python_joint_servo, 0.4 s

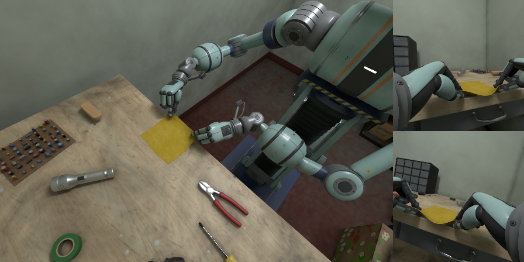R joints -25 44 25 109 102 -32 -31, 472 -419 22, 50 46 -73, 83 -1 56, 0, tips 16 40 126, 18 53 126, 6 43 68, -10 40 61. L joints 44 -7 -87 87 -34 -64 115, 474 -290 24, 46 -64 -61, -83 -6 -55, 0, tips 15 -38 125, 17 -48 125, 6 -44 69, -10 -40 61. Torso joints 409. Camera 761 -71 583, -45 -33 -83, -69 71 9
right.servo_j([-0.436, 0.773, 0.438, 1.899, 1.779, -0.555, -0.546])
right.gripper.move(0.000)
right.move_thumb(0.016, 0.040, 0.126)
right.move_index(0.018, 0.053, 0.126)
right.move_middle(0.006, 0.043, 0.068)
right.move_ring(-0.010, 0.040, 0.061)
left.servo_j([0.768, -0.122, -1.527, 1.526, -0.599, -1.109, 1.999])
left.gripper.move(0.000)
left.move_thumb(0.015, -0.038, 0.125)
left.move_index(0.017, -0.048, 0.125)
left.move_middle(0.006, -0.044, 0.069)
left.move_ring(-0.010, -0.040, 0.061)
torso.move(0.409)

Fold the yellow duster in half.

right.servo_j([-0.453, 1.044, 0.362, 1.909, 1.630, -0.524, -0.123])
right.move_thumb(0.017, 0.059, 0.119)
right.move_index(0.019, 0.035, 0.119)
right.move_middle(0.006, 0.043, 0.063)
right.move_ring(-0.010, 0.041, 0.057)
left.servo_j([0.867, -0.121, -1.478, 1.554, -0.285, -1.138, 1.977])
left.move_thumb(0.017, -0.058, 0.119)
left.move_index(0.020, -0.033, 0.118)
left.move_middle(0.006, -0.044, 0.065)
left.move_ring(-0.010, -0.041, 0.057)
